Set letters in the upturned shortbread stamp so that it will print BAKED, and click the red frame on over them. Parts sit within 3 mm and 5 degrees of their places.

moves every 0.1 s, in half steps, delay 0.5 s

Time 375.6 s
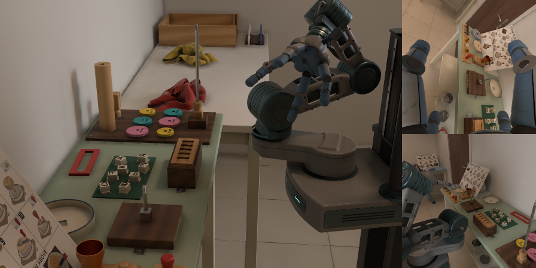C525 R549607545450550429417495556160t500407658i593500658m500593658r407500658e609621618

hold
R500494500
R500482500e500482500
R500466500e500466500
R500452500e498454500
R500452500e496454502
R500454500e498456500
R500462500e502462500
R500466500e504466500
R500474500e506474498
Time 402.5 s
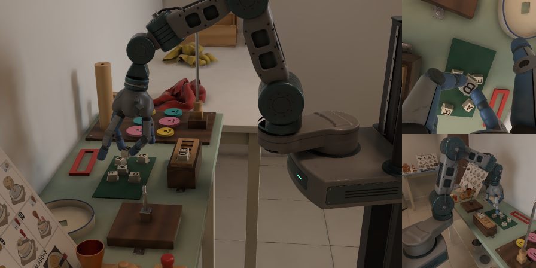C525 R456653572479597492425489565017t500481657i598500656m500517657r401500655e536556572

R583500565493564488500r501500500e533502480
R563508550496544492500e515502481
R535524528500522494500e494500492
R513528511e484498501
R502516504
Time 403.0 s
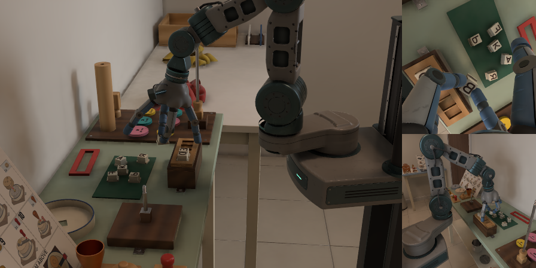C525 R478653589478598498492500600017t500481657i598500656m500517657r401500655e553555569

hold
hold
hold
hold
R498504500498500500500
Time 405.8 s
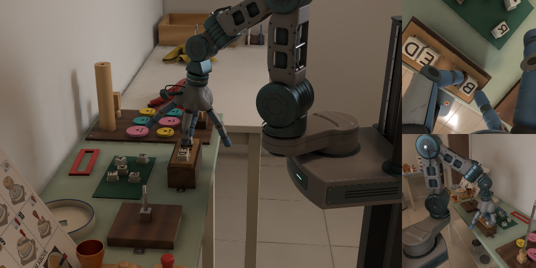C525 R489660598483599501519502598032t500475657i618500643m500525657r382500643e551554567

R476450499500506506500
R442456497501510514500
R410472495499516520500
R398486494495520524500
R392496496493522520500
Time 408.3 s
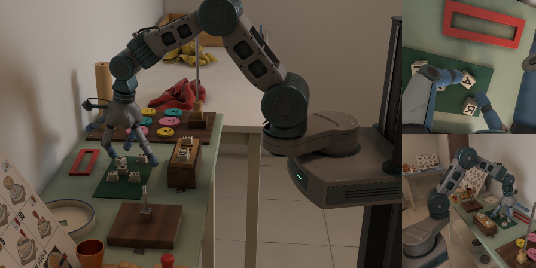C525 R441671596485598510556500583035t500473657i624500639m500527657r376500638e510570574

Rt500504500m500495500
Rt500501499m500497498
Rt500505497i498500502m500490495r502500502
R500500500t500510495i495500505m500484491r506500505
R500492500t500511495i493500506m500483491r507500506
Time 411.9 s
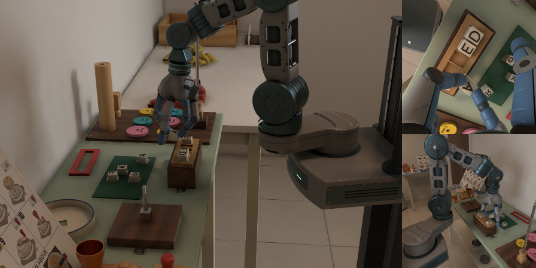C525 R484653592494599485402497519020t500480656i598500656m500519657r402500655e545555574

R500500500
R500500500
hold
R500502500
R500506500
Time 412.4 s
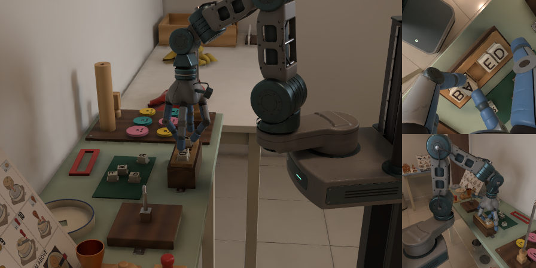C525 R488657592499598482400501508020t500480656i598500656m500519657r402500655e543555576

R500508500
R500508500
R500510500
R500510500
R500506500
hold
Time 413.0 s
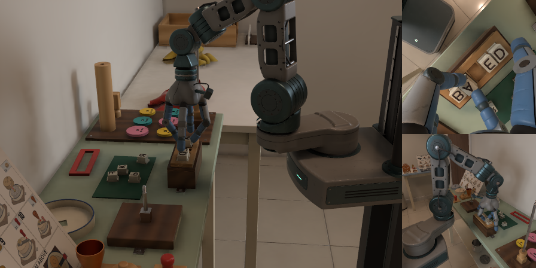C525 R488658592499598482400501508020t500480656i598500656m500519657r402500655e543555576

hold
Rt500505498m500492497
Rt500499500m500501500
Rt500498500m500502500
Rt500496500m500504500
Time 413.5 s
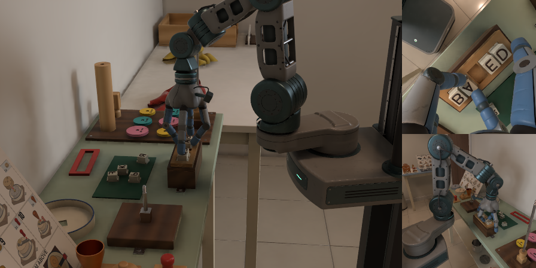C525 R488660592499598482400501508020t500480657i598500656m500519657r402500655e542555577

Rt500496500m500504500
Rt500498500i502500499r498500499
Rt500498500i514500492m500503500r486500493
Ri515500491m500503500r482500490
Rt500498501i515500491r485500491
Ri514500490r487500490
R500498500i511500491r490500492
Rr493500494
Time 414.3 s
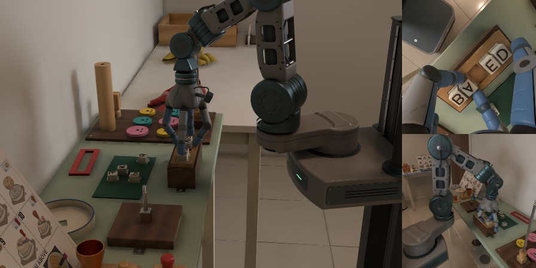C525 R488660592499598482400501508030t500475657i599500655m500524657r401500655e542555577

R498486500t500499500i504500496m500501501
R496464500
R476456495504500508500m500501500r499500499
R443470487511500517500
R413486479517500523500
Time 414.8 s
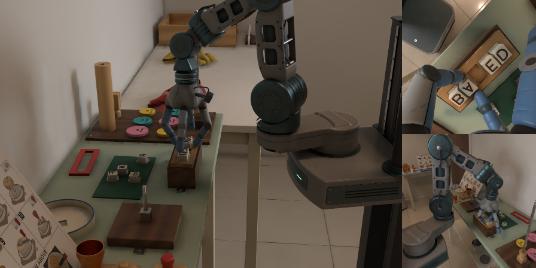C525 R488660592499598482400501508035t500473658i621500641m500527657r379500641e542555577

R399496476517500527500
R397498476515498521500
R395500478509498511500
R393504480506498498500
R395510480505496486500
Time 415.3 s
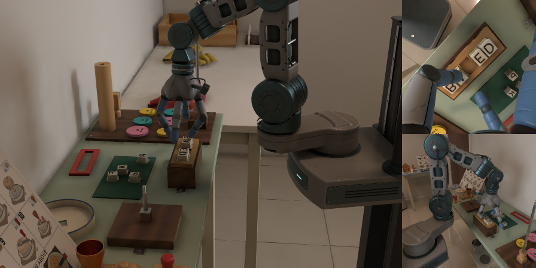C525 R480652590491599488401492508037t500472658i624500639m500528657r376500638e544555573

R419530483503496478500
R455558489503498478500
R484566497503500484500
R498556500503500490500
R502536500
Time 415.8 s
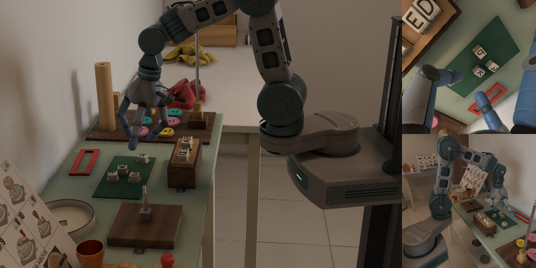C525 R452652584484599497401484505037t500472658i624500639m500528657r376500638e524560575

R500516500
R500502500500500500500
hold
hold
R500516502
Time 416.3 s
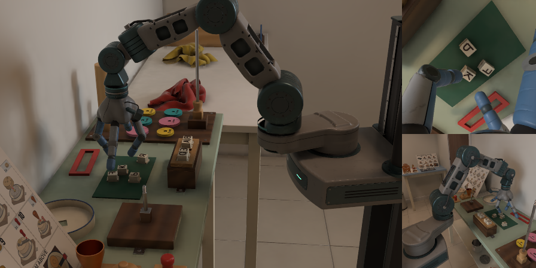C525 R444666582500600499400500504037t500472658i624500639m500528657r376500638e508569576

R500532502
R500536500
R500530500t500505500m500496500
R502520500
R500512500t500505500m500496500
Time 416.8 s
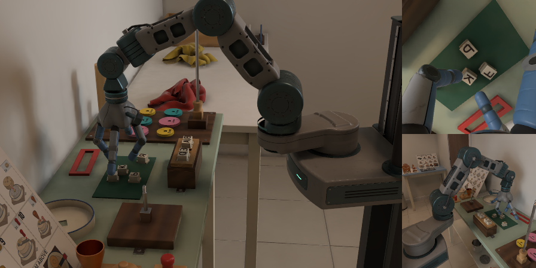C525 R444667582500600499400500504037t500472658i624500639m500528657r376500638e507569576

Rt500505500m500495500
Rt500505500
Rt500506500m500495500
Rt500502499m500497499
Rt500506496i498500501m500490495r502500502
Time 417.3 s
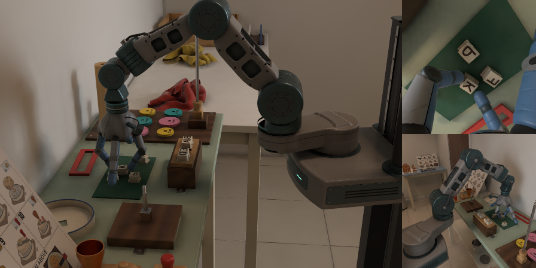C525 R444675583500600499400500504029t500476658i624500639m500525657r376500638e505572576

R500498500t500510494i495500505m500483491r506500505
R500492500t500512494i493500506m500482490r507500506
R500482500i493500505r507500506
R500468500i493500505m500483491r507500505
R500460500i493500505r507500505
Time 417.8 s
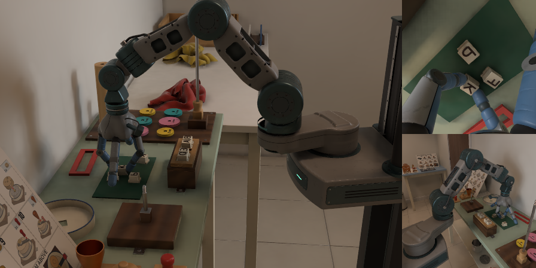C525 R444675583500600499400500504022t500481658i624500639m500522658r376500638e505572576

R500460500i493500505r507500505
R500468500i493500505r507500505
R500482500i493500504r507500505
Ri493500504r504500502
Ri494500503r501500500
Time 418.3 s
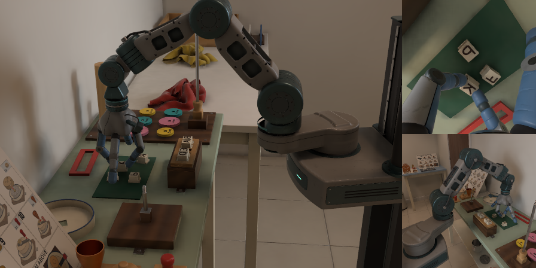C525 R444670583500600499400500504020t500482657i614500646m500520657r386500646e507570576

Ri494500503r499500499
Ri495500502r503500501
R502488500502490504500i496500502r505500503
R502468500501474510500
R506452500503456516500r504500502
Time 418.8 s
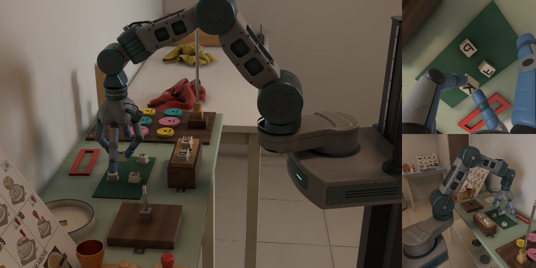C525 R444664582500600499400500504020t500482657i604500653m500520657r395500653e509568576

R512444503505440522500e563464489
R520444501509430525500
R528450500513426525500
R532460502515426523500r502500501
R538468504519426521500
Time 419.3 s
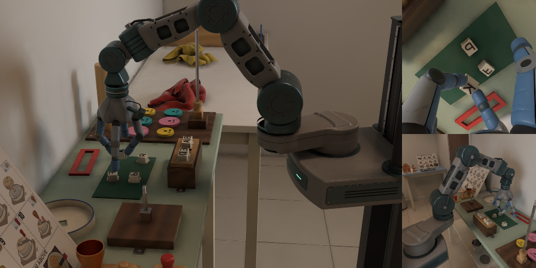C525 R444660582495600500401495491020t500482657i598500656m500520657r399500655e514564575

R544476502521426517500
R546484501523424511500
R546490503526424505500
R544494502528424502500
R546498503528426500500
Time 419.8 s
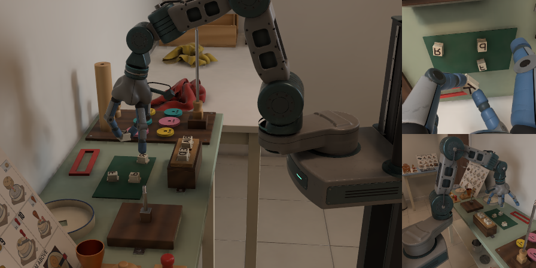C525 R450647583473596499430480432020t500482657i597500656m500520657r402500656e535556573

R546500503528426498500
R546500503526424493500
R546500503525424487500
R548502503523426483500e516504503
R548504503519426479500
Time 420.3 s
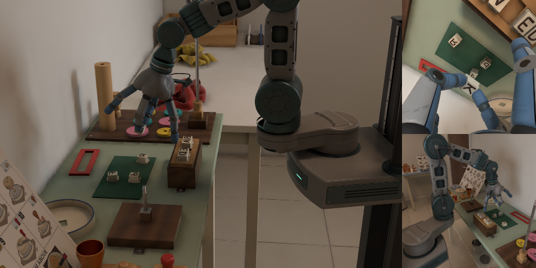C525 R462644583466594499493496400020t500482657i597500656m500520657r403500656e551554573

R548508503517424475500
R550514505514424473500
R546526503509428474500
R538540500505434476500
R524548501503452480500e466496526
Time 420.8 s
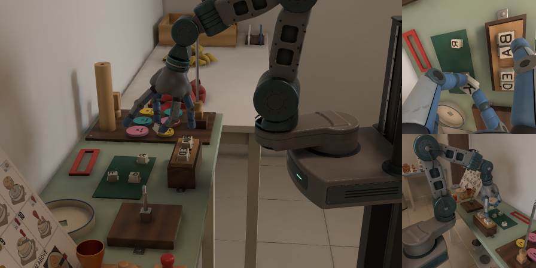C525 R475644584475597499559515421020t500482657i597500656m500520657r403500656e558555574

R510548501503476490500e469498524
R504536500500492498500e479498515
R502516500500498500500
hold
hold
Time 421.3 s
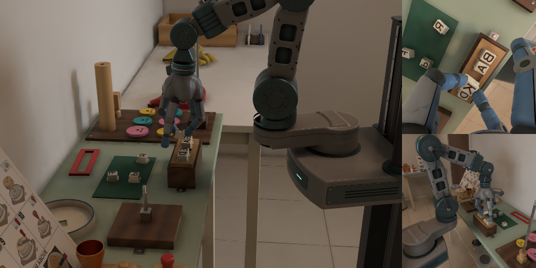C525 R487651585497600500597502474020t500482657i597500656m500520657r403500656e552555579

hold
R498502500
hold
R498502502498498502500
R500504502
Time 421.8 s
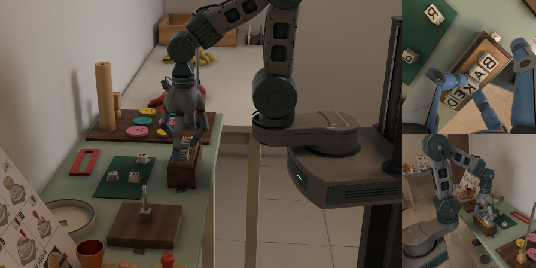C525 R488657585500600500598500481020t500482657i597500656m500520657r403500656e549555581

R500506502500500500500
R500506500
R500508498
R500510500
hold
R500502500
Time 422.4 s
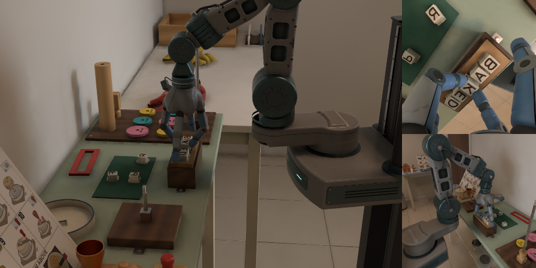C525 R487658585499600499598501482020t500482657i597500656m500520657r403500656e549555582

hold
hold
Rt500505498m500491496
Rt500501500m500501500
Rt500498500m500502500
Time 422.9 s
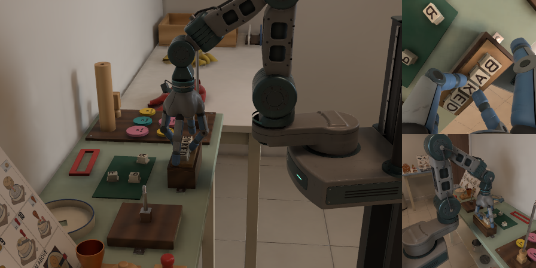C525 R487660585500600500598500482020t500482657i597500656m500520657r403500656e547555582

Rt500496500m500504500
Rt500493500i508500496m500505500r492500496
Rt500493500i515500491m500505500r485500491
Rt500496500i517500490m500502500r480500487
Ri516500489r483500488
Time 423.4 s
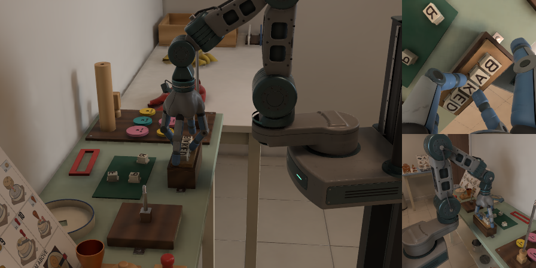C525 R487660585500600500598500482022t500481657i597500656m500522657r403500656e548555582

Ri513500490r488500491
Rr493500494
R500498500i505500495
Rr498500498
R498484500500502502500t500487500m500513500
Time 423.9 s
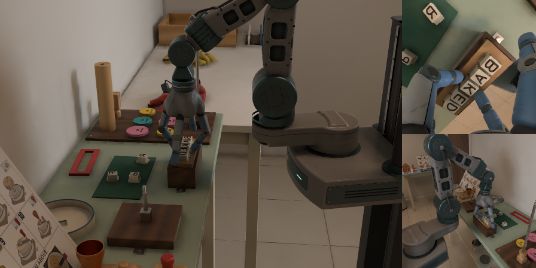C525 R487660585500600500598500482035t500473657i613500647m500527657r386500647e548555582

R498458500500508502500t500485500i501500499m500516500
R482442505500524508500t500488500
R453442513497548518500
R431456518495566524500
R425476518490574528500
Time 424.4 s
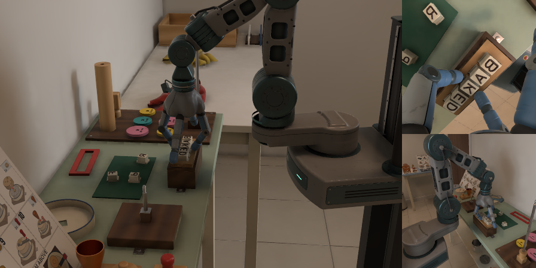C525 R488660585500600500598500482036t500472657i623500639m500527657r377500639e549555582

R427492518488576527500
R429498518484576527500
R431500518481574523500
R433500516477574521500
R435500516475576515500
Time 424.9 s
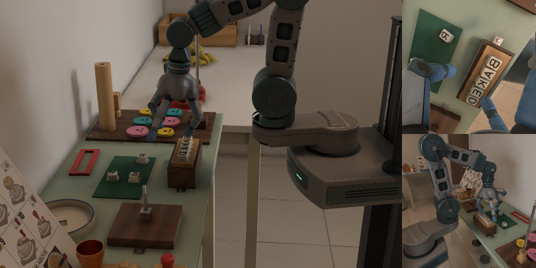C525 R476647588485599500583512446066t500458657i624500638m500543657r376500638e552555580

R435500514473576509500
R433500516472576504500
R433502516470574502500
R435502516472574498500
R433504516474576493500
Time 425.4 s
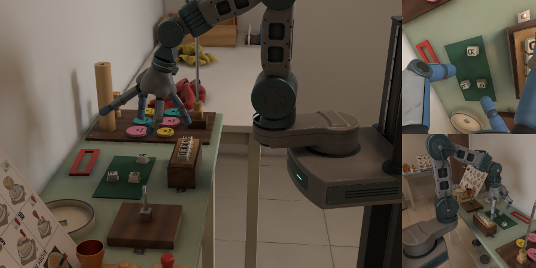C525 R457646592466594501525510404066t500458657i624500638m500543657r376500638e543555580

R433514514475576489500
R435526514477574483500
R443542515481574479500
R455558512483574477500
R470572506487572477500
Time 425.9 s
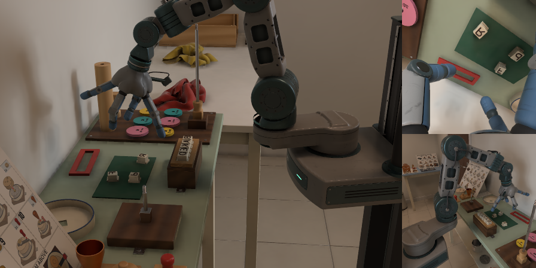C525 R440646597467594502456486411066t500458657i624500638m500543657r376500638e525558583

R482578505491566477500
R492572502495552482500
R496560500499536488500
R500538500500520494500
R500518500500508498500
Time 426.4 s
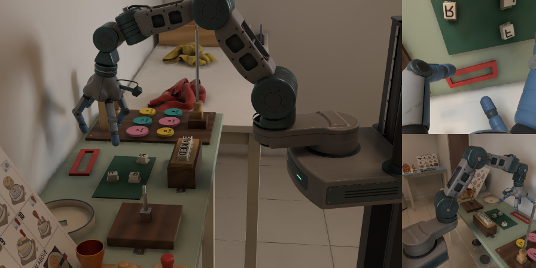C525 R426657600487599501408488464066t500458657i624500638m500543657r376500638e501573588

hold
hold
R500508502
R500518502
R500522502
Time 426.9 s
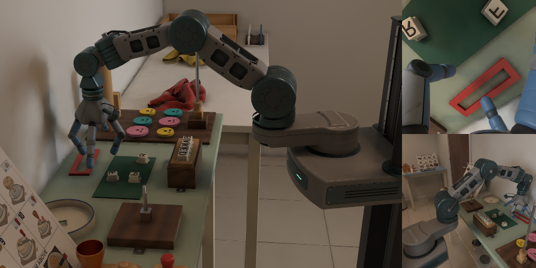C525 R425672600500600500400500500066t500458657i624500638m500543657r376500638e492584589

R502518500
R504510500
R508502498
R518500499
R526500499
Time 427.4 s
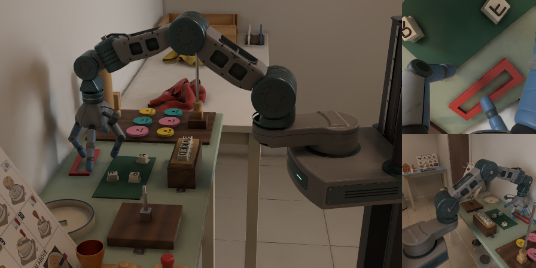C525 R424675600500600500400500500066t500458657i624500638m500543657r376500638e491585589

R528500500
R526498499
R516492501
R502486500
R478484501
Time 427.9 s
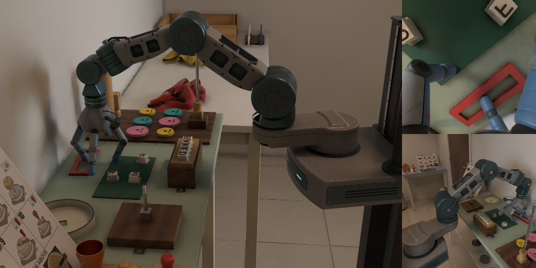C525 R427677600500600500400500500066t500458657i624500638m500543657r376500638e493582589

R454486499
R442492501
R444498499
R466502500
R488502499
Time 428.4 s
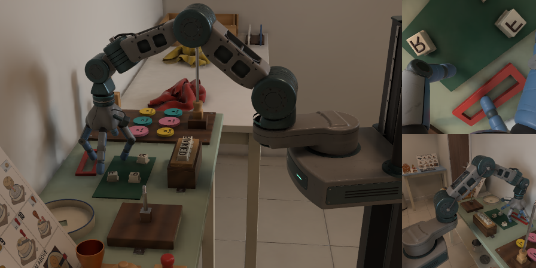C525 R431675600500600500400500500066t500458657i624500638m500543657r376500638e495580589

hold
hold
hold
R498510500500498502500
R496518500500494502500t500505500m500496500
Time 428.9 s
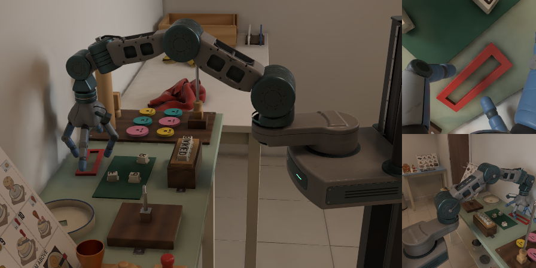C525 R419674600500600500400500500066t500458657i624500638m500543657r376500638e488590590

R498520500500496500500
R500514500t500505500m500496500
R500506500t500505500m500496500
Rt500505500m500496500
Rt500505500m500496500
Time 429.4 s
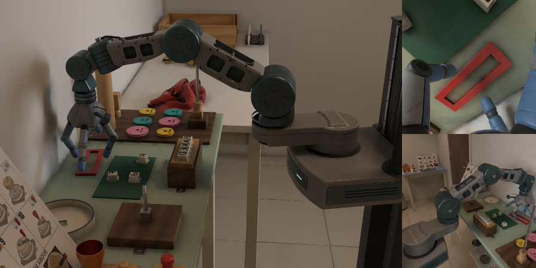C525 R419675600499600500400499498066t500458657i624500638m500543657r376500638e488590590

Rt500500501m500499500
Rt500505498i499500501m500492498r501500501
Ri498500502r502500502
Rt500506498m500492498r503500503
R500500500i497500503
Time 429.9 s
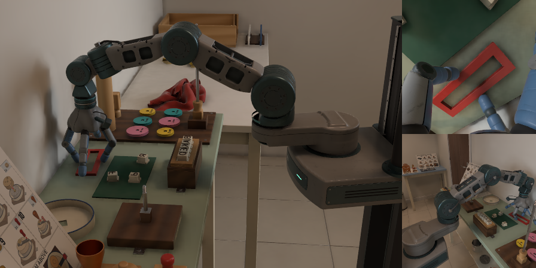C525 R419677600500600500400500497051t500467658i624500638m500537657r376500638e487591591

R500500500t500504499i497500503m500494498r502500502
Rt500504499i495500504m500493498r502500502
R500500500t500505499i494500505m500493498r502500502
Rt500505499i493500505m500492498r502500502
R500498500t500505498i494500504m500491497r502500502
R500496500t500506498i495500503m500489496
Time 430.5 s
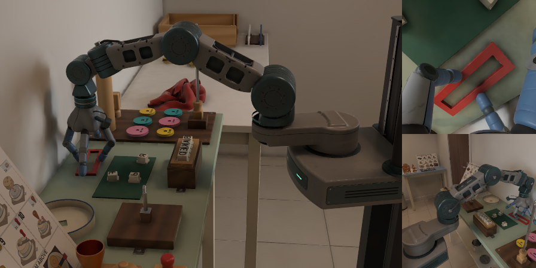C525 R419677600499600500400499497040t500472656i621500641m500530656r379500641e487591591

R500492500t500506497i497500502m500488495r502500502
R500488500t500507497i497500502m500487495
R500482500t500508496i497500502m500486494r502500502
R500476500i497500502m500485494
R500468500t500510496i497500502m500483493r502500501
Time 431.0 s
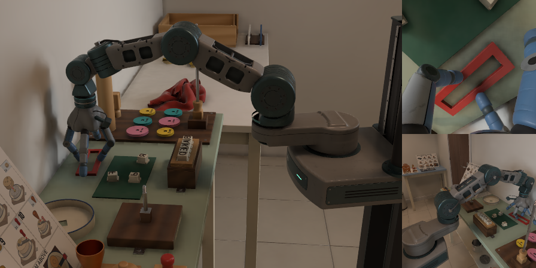C525 R419677600500600500400500497038t500473656i612500647m500530656r382500644e487591591

R500466500i497500502r502500501
R500478500t500511496i497500502m500481492r503500502
Rt500512495i497500502m500480491r506500504
R500500500t500513494i497500502m500479490r507500505
Rt500514494i497500502m500478490r506500504
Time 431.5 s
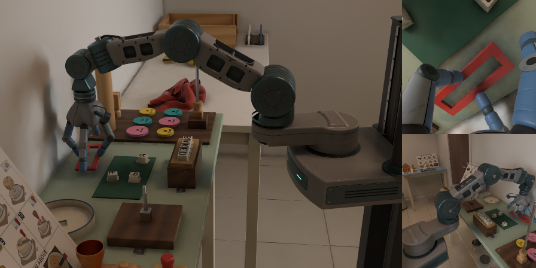C525 R419671600500600500400500497038t500473656i608500650m500530656r385500646e488589591

Rt500514493i497500502m500477489r505500503
R502484500500500502500t500515493i497500502m500476488
R504458500500500506500t500516493m500475488r503500502
R518432497499502512500r503500502
R545418490501504518500
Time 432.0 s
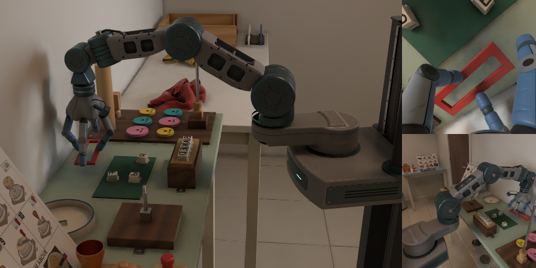C525 R419668600500600500400500497038t500473656i603500653m500530656r393500651e489588591

R571426484501504522500e606400462
R597450479501504522500m500474487r500500499e625408453
R614478474499504516500
R620494475500506508500r501500500
R618500474500506500500r505500502
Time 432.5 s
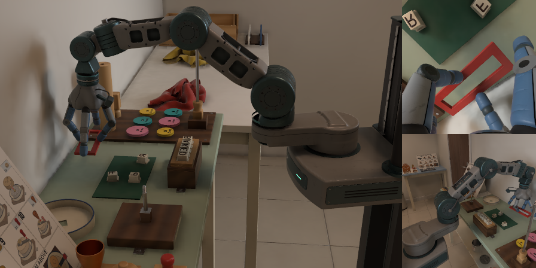C525 R422656600491600500400491499038t500473656i601500655m500530656r397500654e498576588

R616500474498504492500
R618500474497504482500
R615502476497506476500
R609504476499506474500
R599506477499504476500
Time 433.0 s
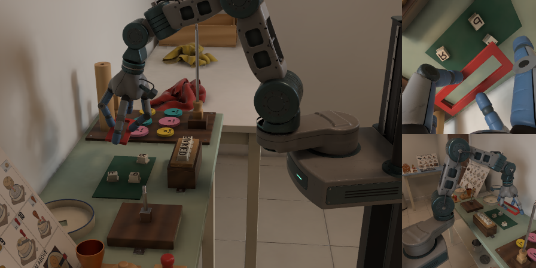C525 R450649593477597501403477503038t500473656i601500655m500530656r399500654e530557577

R581512482499502480500
R555522489499502486500
R530522494499500490500
hold
R504502500500500498500
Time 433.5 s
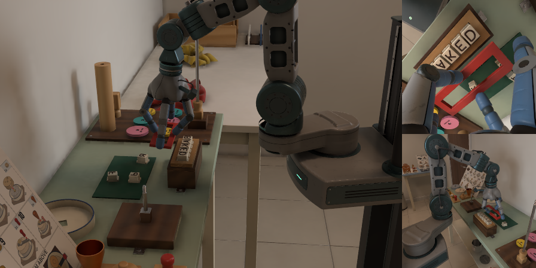C525 R480650587493600500401493507038t500473656i601500655m500530656r402500655e548555570

R500498500
hold
R500500500
R500504500
R500508498
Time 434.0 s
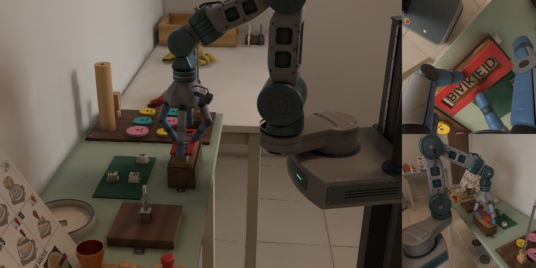C525 R488654585499600500400499508038t500473656i601500655m500530656r402500655e550555569

R500510498
R500510498
R500510500
R500512500
R500512500
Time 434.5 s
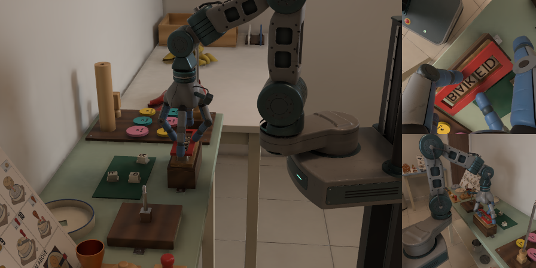C525 R488654585499600500400499508038t500473656i601500655m500530656r402500655e550555569

R500510500
R500510500
hold
hold
hold
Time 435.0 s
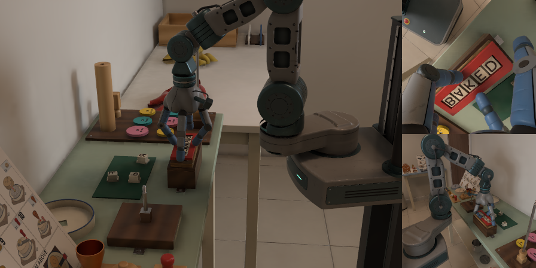C525 R488657585500600500400500508038t500473656i601500655m500530656r402500655e548555569

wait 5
R500506502502498500500
R500510502
R500514500
R500520500
R500524500
R500526502
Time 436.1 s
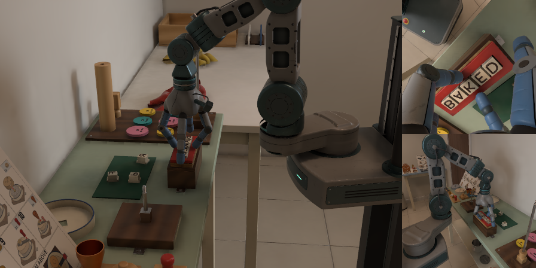C525 R488659585499600500400499508038t500473656i601500655m500530656r402500655e547555569

hold
R500526502
hold
hold
R500518502
